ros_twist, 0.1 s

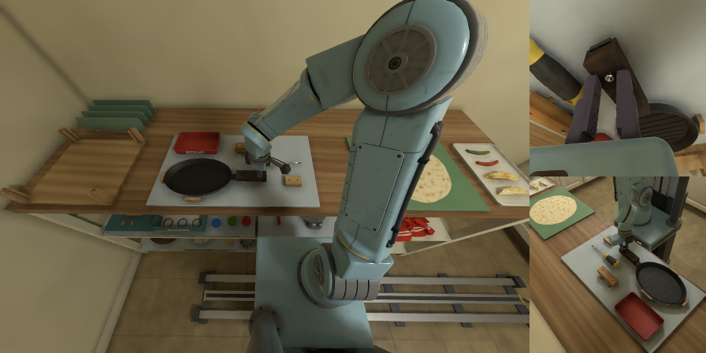R 368 206 74, 0 1 -100, -97 25 0, 17. Camera 11 185 590, 55 1 -83, 1 -100 0

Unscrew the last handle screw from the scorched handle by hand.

twist: {linear: {x: 0.008, y: 0.013, z: 0.000}, angular: {x: 0.01, y: 0.00, z: -2.14}}
gripper: {position: 0.017}
